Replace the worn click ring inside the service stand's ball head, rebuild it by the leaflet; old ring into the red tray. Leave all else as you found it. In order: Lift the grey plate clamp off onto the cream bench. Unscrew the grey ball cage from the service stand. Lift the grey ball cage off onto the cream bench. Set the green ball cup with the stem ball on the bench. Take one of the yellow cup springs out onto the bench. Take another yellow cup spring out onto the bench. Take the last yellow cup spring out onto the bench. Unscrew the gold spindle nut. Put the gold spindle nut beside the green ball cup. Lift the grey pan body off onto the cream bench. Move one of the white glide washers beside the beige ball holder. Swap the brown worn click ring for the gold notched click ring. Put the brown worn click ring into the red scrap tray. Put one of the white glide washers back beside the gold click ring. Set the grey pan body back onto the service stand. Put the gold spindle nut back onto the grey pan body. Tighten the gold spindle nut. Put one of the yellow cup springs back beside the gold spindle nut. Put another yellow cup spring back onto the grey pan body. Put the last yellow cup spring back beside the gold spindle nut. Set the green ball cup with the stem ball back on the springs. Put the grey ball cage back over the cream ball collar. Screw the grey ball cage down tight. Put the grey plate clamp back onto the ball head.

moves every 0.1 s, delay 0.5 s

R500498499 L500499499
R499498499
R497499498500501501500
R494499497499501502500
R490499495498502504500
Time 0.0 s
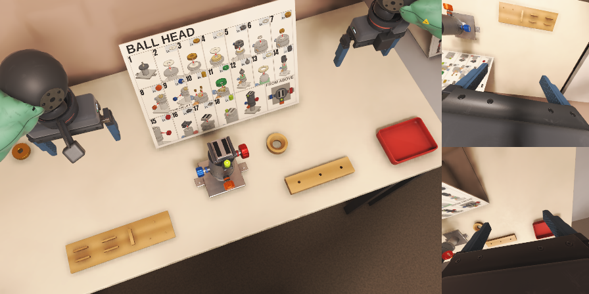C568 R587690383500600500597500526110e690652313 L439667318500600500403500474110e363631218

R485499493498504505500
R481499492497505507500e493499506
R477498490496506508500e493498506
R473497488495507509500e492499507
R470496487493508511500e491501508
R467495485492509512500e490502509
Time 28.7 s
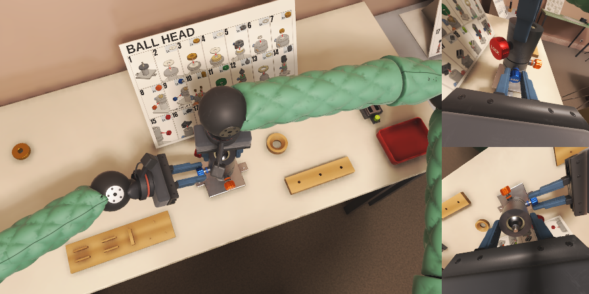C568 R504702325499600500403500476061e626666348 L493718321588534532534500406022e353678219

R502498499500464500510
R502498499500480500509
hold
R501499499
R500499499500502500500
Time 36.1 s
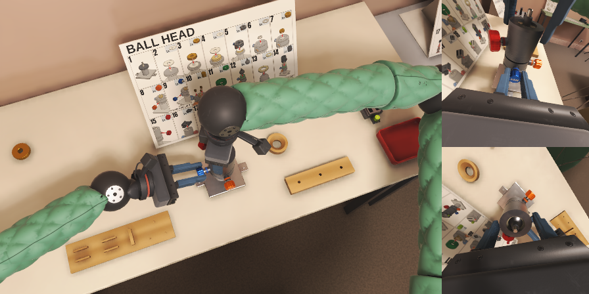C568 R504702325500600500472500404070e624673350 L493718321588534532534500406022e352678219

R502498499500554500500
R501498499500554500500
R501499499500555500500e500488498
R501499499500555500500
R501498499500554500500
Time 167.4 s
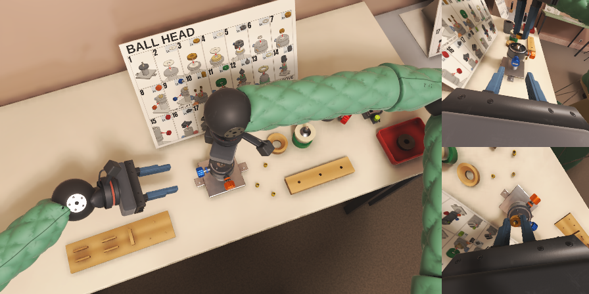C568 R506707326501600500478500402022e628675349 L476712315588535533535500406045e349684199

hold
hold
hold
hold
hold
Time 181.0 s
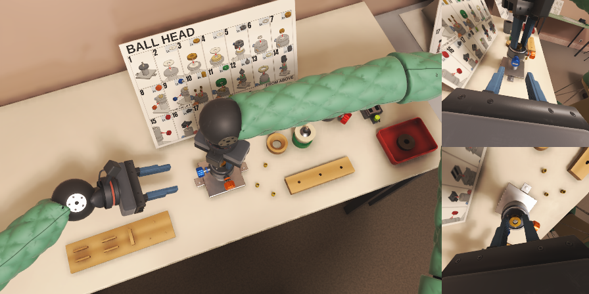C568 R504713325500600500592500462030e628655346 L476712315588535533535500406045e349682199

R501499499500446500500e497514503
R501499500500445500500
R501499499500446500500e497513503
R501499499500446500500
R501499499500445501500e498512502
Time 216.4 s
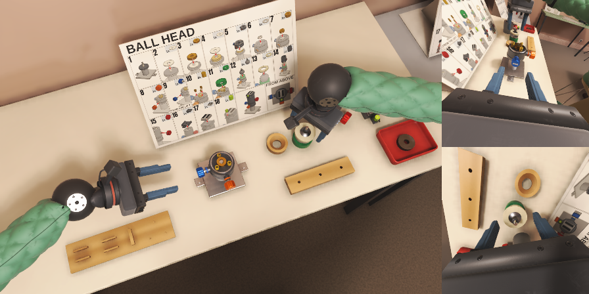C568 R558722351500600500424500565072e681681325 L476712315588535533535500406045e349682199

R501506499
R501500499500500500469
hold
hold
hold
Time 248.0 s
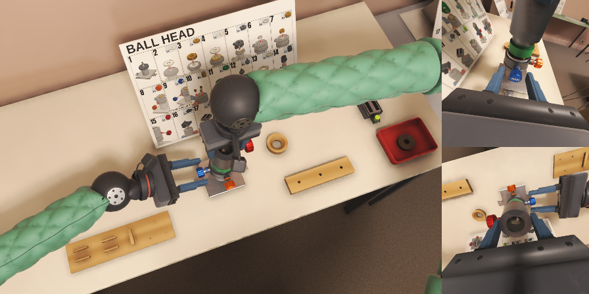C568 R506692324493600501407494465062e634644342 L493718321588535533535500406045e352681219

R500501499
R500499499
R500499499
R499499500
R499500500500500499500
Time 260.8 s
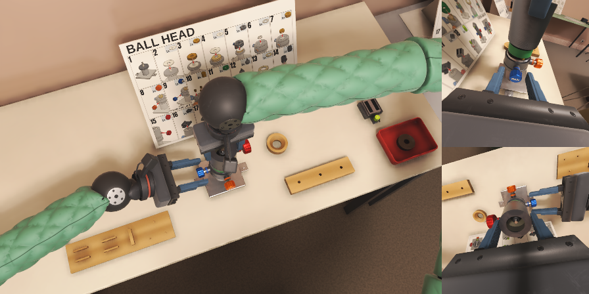C568 R505694324500600500406500465062e629644343 L493718321588535533535500406045e352681219

R500504499
R500504499
R500504499
R500504500
R501504500
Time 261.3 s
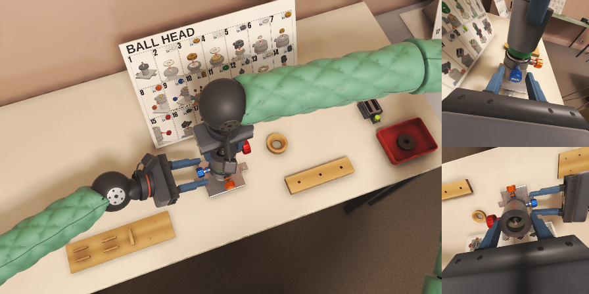C568 R505696325500600500406500465062e629645344 L493718321588535533535500406045e352681219

R501504499
R501503499
R501502499
hold
R501498499
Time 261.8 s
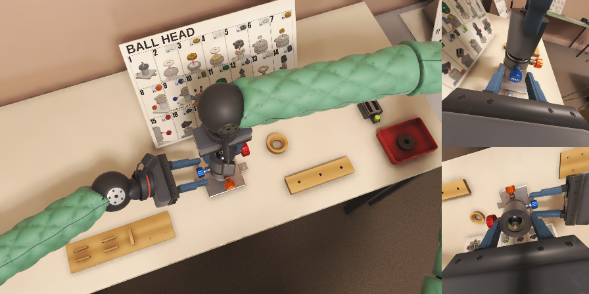C568 R504700325500600499406500465062e628647344 L493718321588535533535500406045e352681219

hold
hold
hold
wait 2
L501499499500500500473
hold
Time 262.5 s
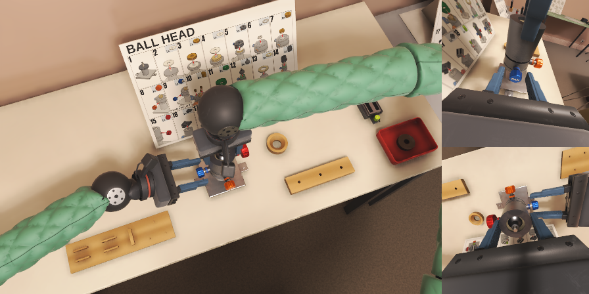C568 R504701325500600500406500465062e628648345 L493719321588535533535500406045e352681219

hold
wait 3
L502498499500500500495
hold
hold
R501499499500513500500
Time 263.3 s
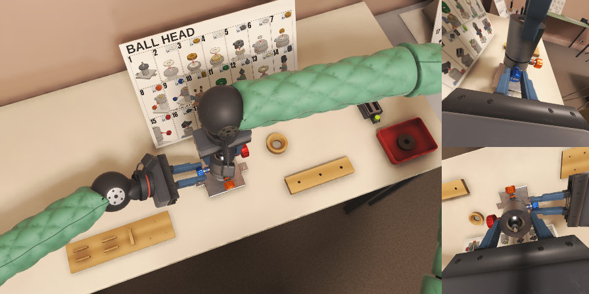C568 R504701325500600500406500465062e628648345 L493719321588534533535499406022e352682219

R501499499500529500500
R501499499500541500500e498491498
R501499499499549500500
R501499499499552499500e497486496
R501499500500552499500
R501499500500554499500e496485496
R501499500500554499500
R501499499500554499500e495484495
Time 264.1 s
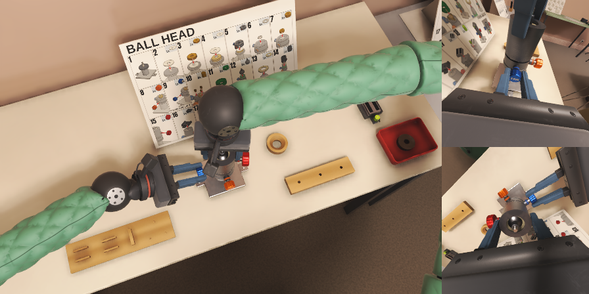C568 R504701325499600499401500513062e629645344 L493719321588535532535499406022e352681219

R501499499499554499500e495482494
R501499499499553500500
R501499499499554500500e495484494
R501499499499554500500
R501499499499554500500e494483493
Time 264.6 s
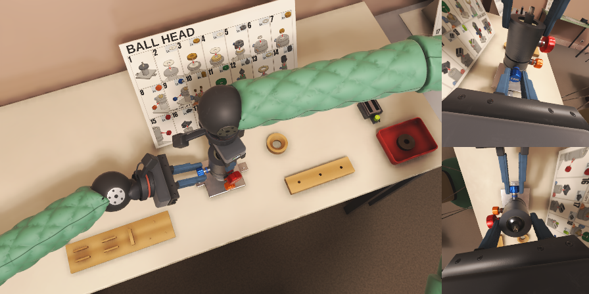C568 R504702325499600500458500591062e629636341 L493719321588535532535499406022e352681219

R501499499499552500500e493482492
R501499499499553500500
R501499499499554500500e493482491
R501499499499554500500
R501499499500553500500e491479489
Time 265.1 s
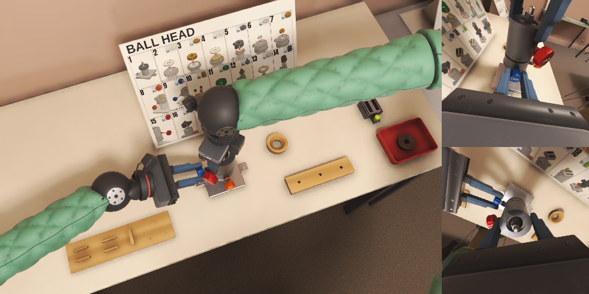C568 R504702325500600500555500583062e628624336 L493719321588535532535499406022e352682219

R501499499500553500500
R501499499500553500500e489477487
R501499499500553500500 L502498500
R501499499500544500500e487480487
R501499499500533500510
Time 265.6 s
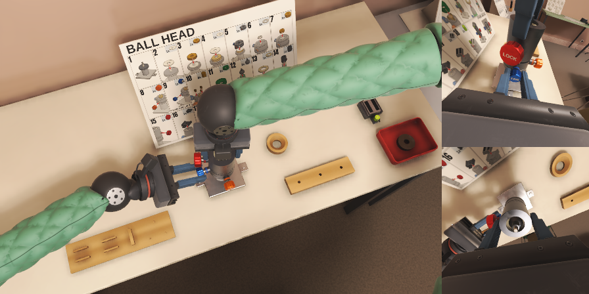C568 R504702325500600499600500497062e625612329 L493719321588534532535499406022e352682219

R501499499500518499508
R501499500500507499500
hold
R502499499500497500500
R502499498500485501500
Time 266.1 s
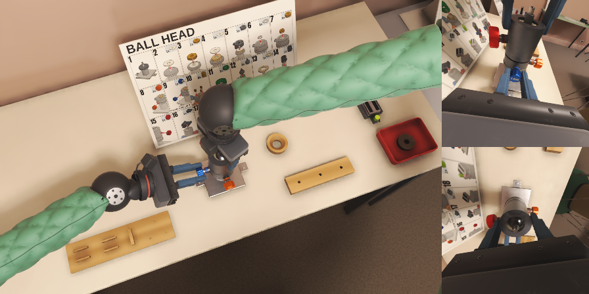C568 R504702325499600499558500419062e621598320 L493719321588534532535499406022e352682219

R501498499500471501500e503518514
R501499500501457500500
R501499499501448500500e505530521
R502499499500445501500
R501498499500443501500e505531520
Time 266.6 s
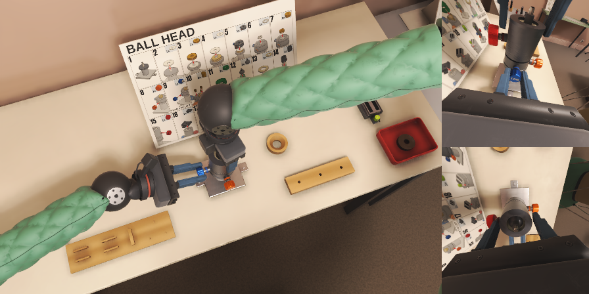C568 R504702325500600499552499415070e620596319 L493719321588535532535499406022e352681219

R501499500500443500500
R501498499501445500500e501528517
R501499499500444501500e502527515
R501499499500444501500
R501499499500444500500e500527514
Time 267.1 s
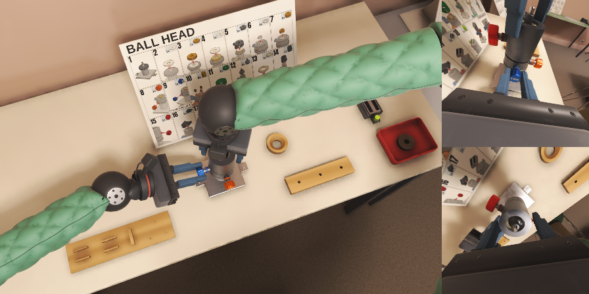C568 R504702325500600499599500489070e625608327 L493719321588535532535499406022e352682219

R501499499500444500500
R501499499500444501500e499524511
R501499499501444501500
R501498499501443501500e498523510
R501499499500444500500
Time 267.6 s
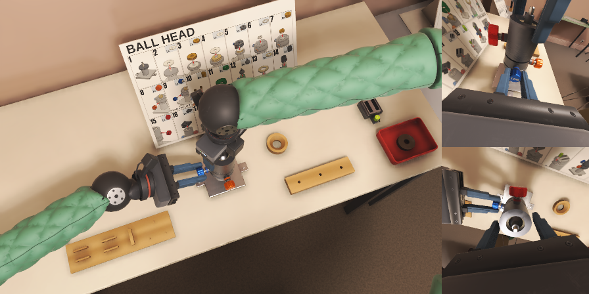C568 R504702325500600499557501582070e628622335 L493719321588535532535500406022e352681219

R501499499500444500500e497522509
R501499499500444501500
R501498499501446501500e498521507
R502499499501446501500
R501499499500446500500e497520507
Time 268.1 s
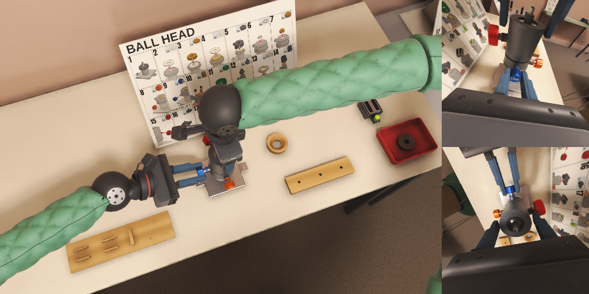C568 R504702325500600499455500589070e629634340 L493719321588535532535499406022e352681219

R501499500500446500500e496517506
R501499499501445501500
R501499499501446501500e496517505
R501498499500453500500
R501498499500460500484
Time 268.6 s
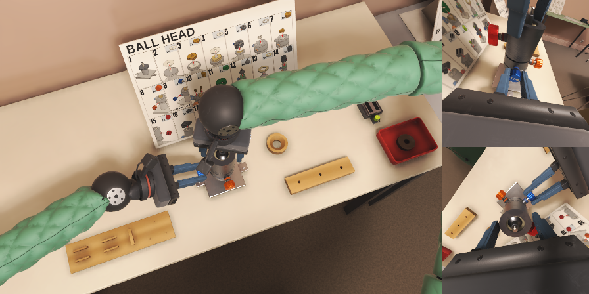C568 R504702325500600499400500506070e629645344 L493719321588534533535499406022e352682219

R501499499500476501500
hold
R501499499500499500500
hold
R501499499500510500492e498498500
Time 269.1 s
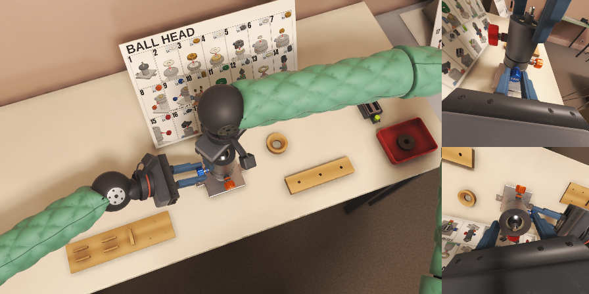C568 R504701325500600499439500421070e628652346 L493719321588535532535500406022e352681219

R501499499500525500500
R501499499500538500500e499491498
R501499499500548499500
R501499499500552499500e498490498
R501499499500554500500e499488497
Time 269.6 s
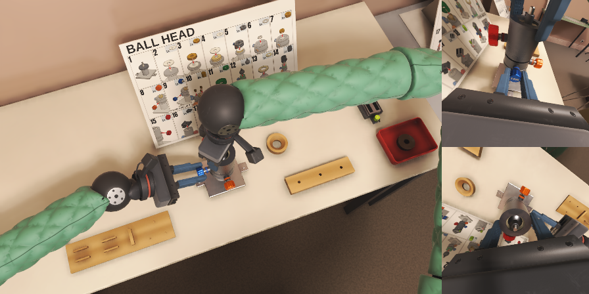C568 R504701325500600499449499414061e628655346 L493719321588535532535499406022e352681219

R501499499500554499500e498486497
R501499499499555499500e497485496
R501499499499554499500
R501499499500555499500e497486496
R501499499499554499500e496485496
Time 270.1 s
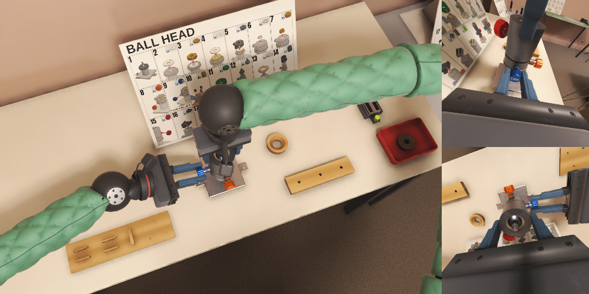C568 R504701325499600499402499479061e629649345 L493719321588534532535499406022e352682219

R501499499499553499500
R501499499499555499500e495484495
R501499499499555499500
R501499499499556500500e495482493
R501499499499557500500
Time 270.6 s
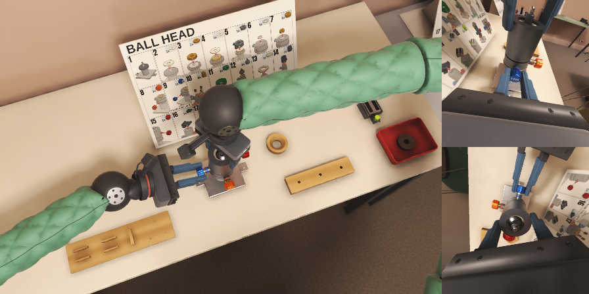C568 R504702325499600500432500573061e629639342 L493719321588534532535499406022e352682219

R501499499499557500500e494482493
R501499499499557500500
R501499499500556500500e493481491
R501499499500557500500e492478489
R501499499500557500500
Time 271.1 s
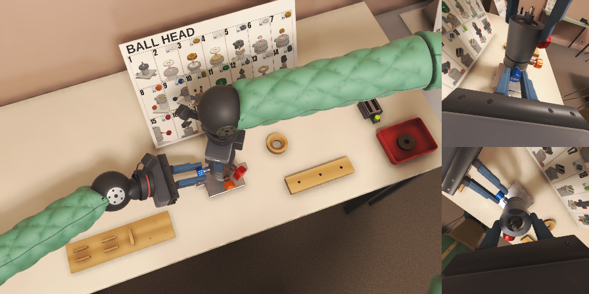C568 R504702325500600500530501595061e628628337 L493719321588535532535499406022e352682219

R501499499500558500500e490478488
R501499499500553500500
R501499499500545500500e489481490
R501499499500533500510
R501499499500517499509
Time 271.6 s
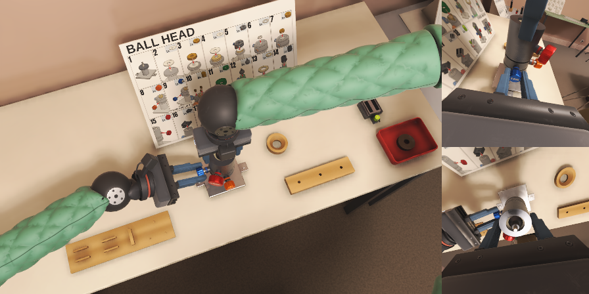C568 R504702325500600499599500517061e626615331 L493719321588534532535500406022e352682219

hold
R501498500500500500500
hold
hold
hold
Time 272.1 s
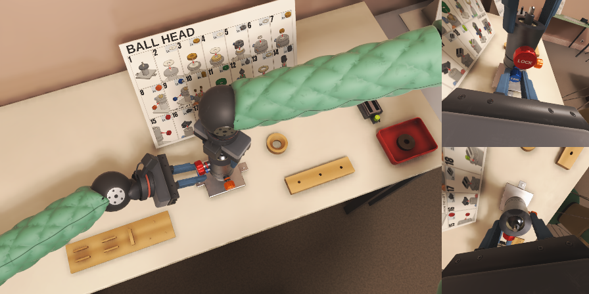C568 R504702325499600500580500440061e623603324 L493719321588534532535500406022e352681219

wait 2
R502499499500486500500
R502499499500470500500e501518512
R501499499500456501500
R501499499500447501500e504529518
R502499500500443501500
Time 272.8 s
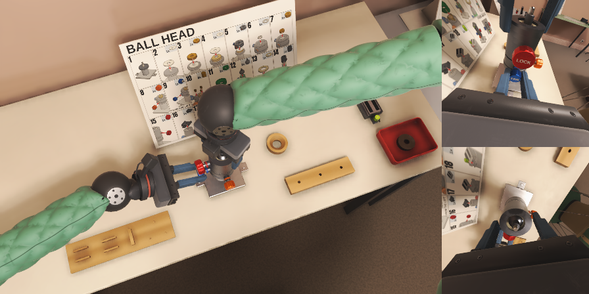C568 R504702325500600499579500439070e623602324 L493719321588535532535500406022e352681219

R501498499501443500500e501529517
R501499499501444500500e500526515
R501499499500443501500
R501499499500443501500e500526513
R501499499500444500500
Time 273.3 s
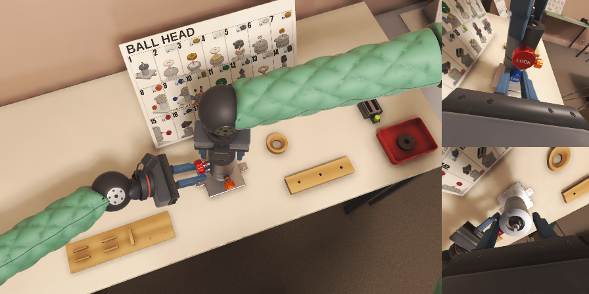C568 R504702325500600499600500507070e626611329 L493719321588535532535500406022e352682219

R501498499500443500500e498525512
R501499500500444501500
R501499499501443501500e498524510
R501500499501445501500
R501499499500447500500e497520508
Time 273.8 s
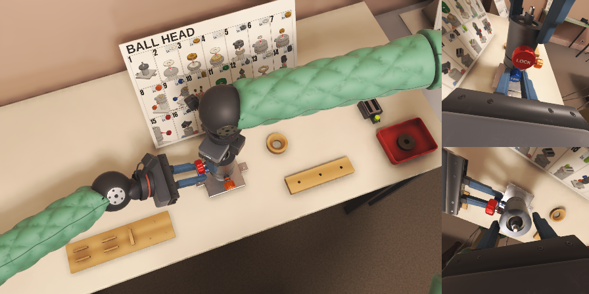C568 R504702325499600499541501591070e628625336 L493719321588535532535500406022e352681219

R502499499500446500500
R501498499501447501500e497520507
R501499499501445501500
R501499499500446500500e496519507
R501499500500446500500
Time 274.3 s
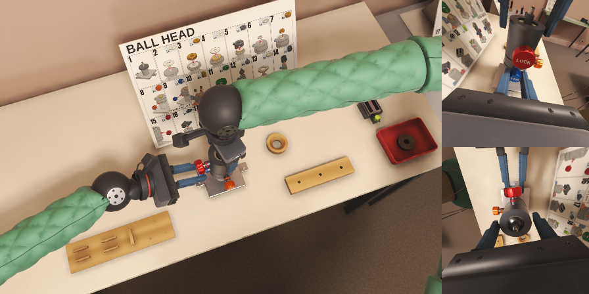C568 R504702325500600499440501580070e629637341 L493719321588535533535500406022e352682219

R501499499500445501500e497517505
R501499499500446501500
R501498499501451501500
R501499499501458501500e497514504
R501499499500472500483
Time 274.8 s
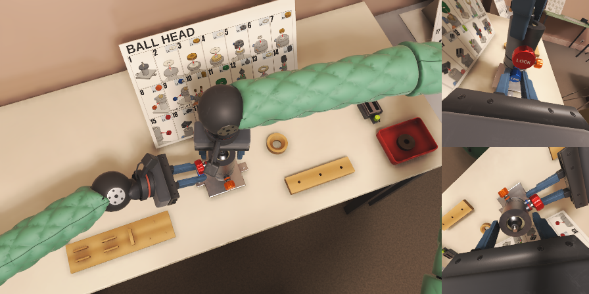C568 R504702325500600499401500490070e629646344 L493719321588535533535500406022e352682219

R501498499500488500500
R501499499
hold
R502499499500508500500
R502499499500522500500
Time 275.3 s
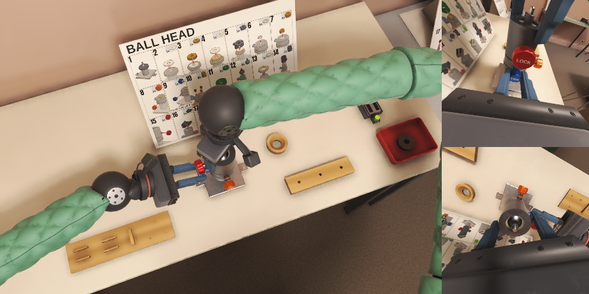C568 R504702325499600499446499416070e628654346 L493719321588535532535500406022e352682219

R501499499500536500500e500494499
R501499499500547499500
R501499499500553499500e497486497
R501499499500554499500
R501499499500555499500e498486497
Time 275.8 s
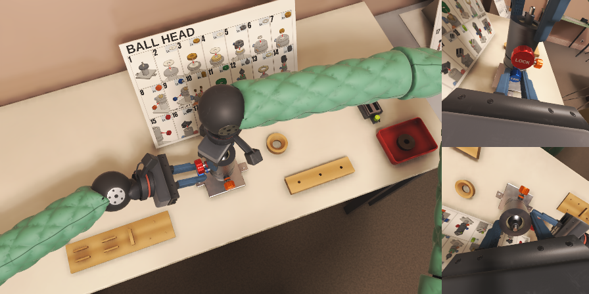C568 R504702325499600499444499417061e628654346 L493719321588535532535500406022e352681219

R501499499500554499500
R501499499500554499500e497485496
R501499499499553499500
R501499499499554499500e497485496
R501499499500555499500
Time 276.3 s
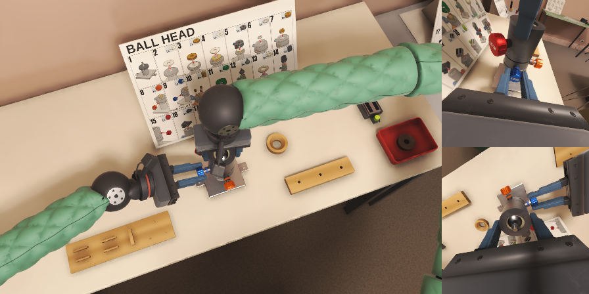C568 R504702325500600499400500496061e629647344 L493719321588534532535499406022e352682219

R501499499500553499500e495484495
R501499499499554499500
R500499499499555500500e495484494
R500499499499555500500
R501499499499556500500e495482493
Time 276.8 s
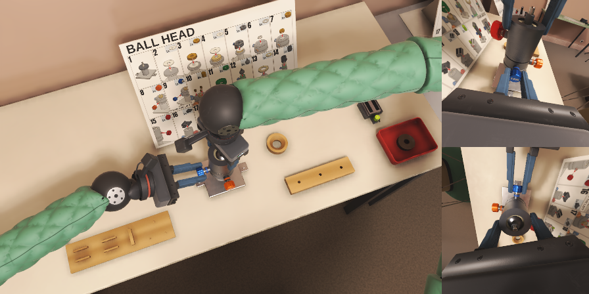C568 R504702325499600500445500584061e629638341 L493719321588535532535499406022e352682219

R501499499499557500500
R501499499499557500500e493481492
R501499499499556500500
R501499499500557500500e492479490
R501499499500556500500e491477488
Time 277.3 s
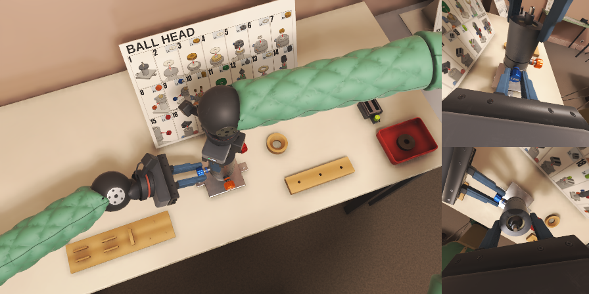C568 R504702325500600500544500590061e628627337 L493719321588535532535499406022e352682219

R501499500500555500500
R501499500500548500500e489481489
R501499500500538500510
R501499499500522500509
hold
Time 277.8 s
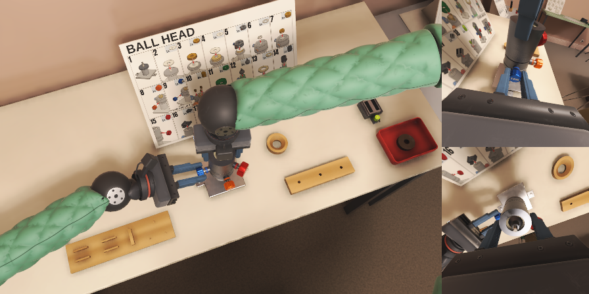C568 R504702325500600499600500502061e626614331 L493719321588534532535500406022e352682219

hold
R501498499501498500500
R501498499501487500500
R501499499500472500500e500516512
R502499500500458500500
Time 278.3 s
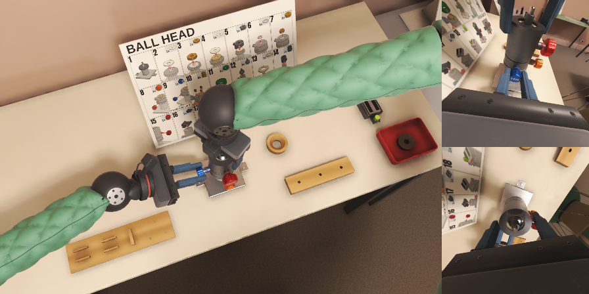C568 R504702325499600499579500438070e623604324 L493719321588535533535500406022e352681219

R502499500500449501500e504529518
R501499499500443501500
R501499499501443500500e501528516
R501499499501444500500
R501498499500444501500e501527514
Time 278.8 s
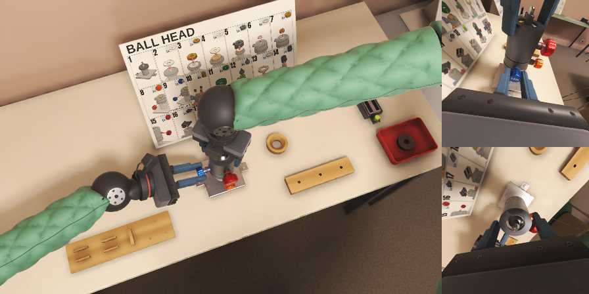C568 R504702325500600499593500464070e624606326 L493719321588535533535500406022e352681219

R501499500500444501500
R501499499500444500500e499526513
R501499499500443500500e498524511
R501499499500445501500
R502499499501446501500e499522509
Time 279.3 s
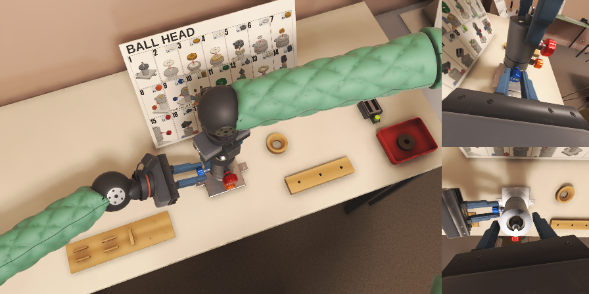C568 R504702325500600499577501564070e627620334 L493719321588534533535500406022e352682219

R502499499501445501500
R501498499500445500500e497522509
R501500499500446500500
R500499499501445501500e497520507
R501499499501445501500
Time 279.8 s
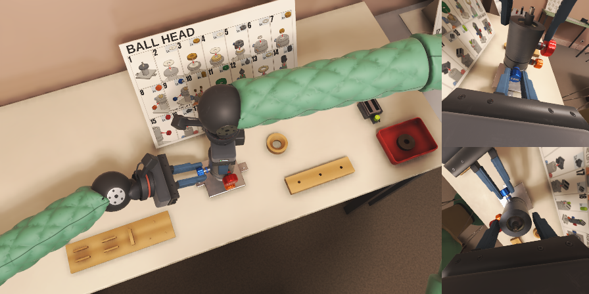C568 R504702325499600499482501598070e629633339 L493719321588534533535500406022e352682219

R501499499500447500500e498519507
R501499500500446500500
R501499499500446501500e498519506
R502499499500445501500
R501498499501449501500e498517505
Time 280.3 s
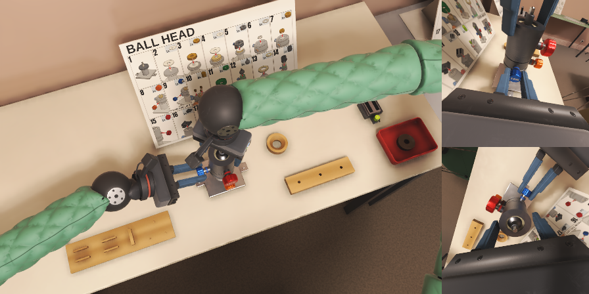C568 R504702325499600499406500534070e629643343 L493719321588534532535500406022e352682219

R501499499501457500500
R501498499500469500484
R501499499500484500500
hold
hold
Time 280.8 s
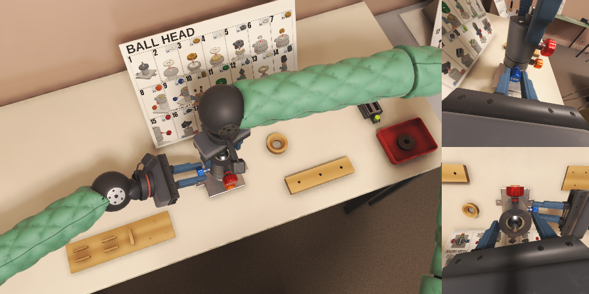C568 R504702325500600499422499437070e628652346 L493719321588535533535500406022e352681219

hold
R501499499500500500492
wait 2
R501499499500515500500e500498500
R501499499500530500500
R501499499500542500500e501491498
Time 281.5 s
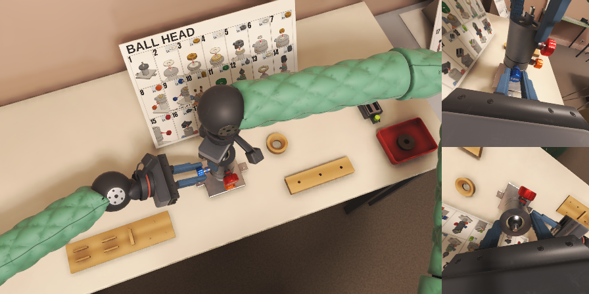C568 R504702325500600499451499413061e628656347 L493719321588534532535500406022e352681219

R501499499500550500500
R501499499500554499500e499487497
R501499499500554499500
R501499499500553499500e498486497
R501499499500554500500
R501499499500554499500e497485496
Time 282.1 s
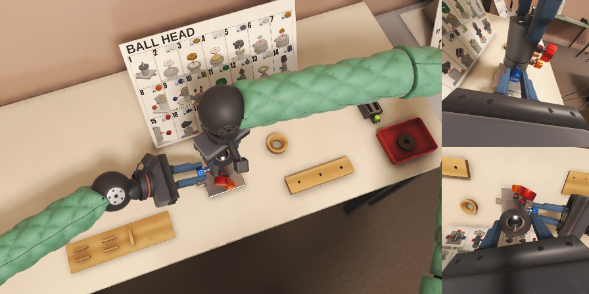C568 R504702325499600499415499447061e628652346 L493719321588534532535500406022e352682219

R501499499499554499500
R501499499499554499500e496485496
R501499499499554499500
R501499499499554499500e495484495
R501499499499557499500
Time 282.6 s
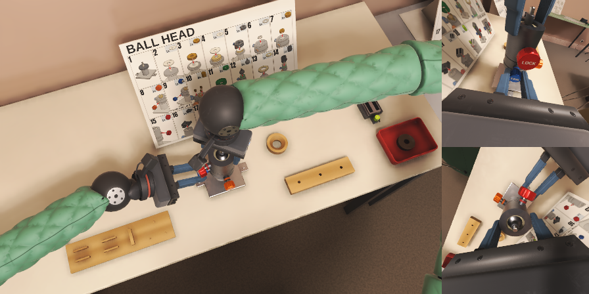C568 R504702325499600500411499545061e629644343 L493719321588534532535499406022e352682219

R501499499499557499500e495483494
R501499499499557500500
R501499499499556500500e495482493
R501499499499557500500
R501499499499556500500e493481491
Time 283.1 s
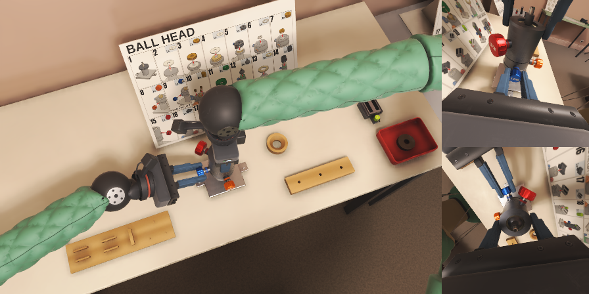C568 R504702325499600500493500600061e629633340 L493719321588534532535499406022e352682219

R501499499499556500500
R501499499500552500500e492481491
R501499500500542500500
R501499500500532500500
R501499499500525500500e492491495
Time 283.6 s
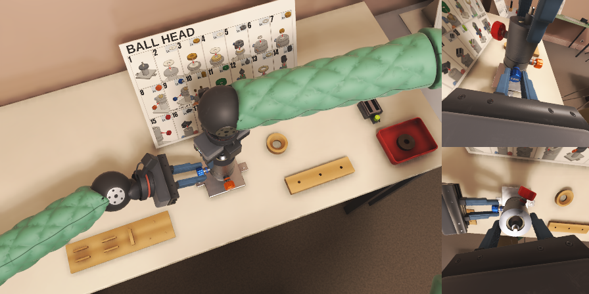C568 R504702325500600500585500553061e627621335 L493719321588535532535499406022e352681219

R501499499500520500500
R501499499500519500500
R501499500500520500500
R501499500500520500500
R501499499500516500500e492493497
